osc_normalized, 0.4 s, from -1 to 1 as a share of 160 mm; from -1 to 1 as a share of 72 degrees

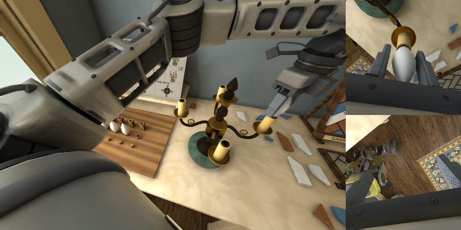R 250 -390 441, 0 0 -100, 0 -100 0, 110. L 485 -43 291, 0 0 -100, 86 -52 0, 42. Base. Head 36 44. Camera 106 49 510, 58 43 -69, 59 -80 0

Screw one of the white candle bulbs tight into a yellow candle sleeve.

[0.000, 0.000, 0.000, 0.000, 0.000, 0.000, -1.00, 0.000, 0.000, 0.000, 0.000, -0.001, -0.009, 0.49, 0.000, 0.000, 0.000, 0.000, 0.000]
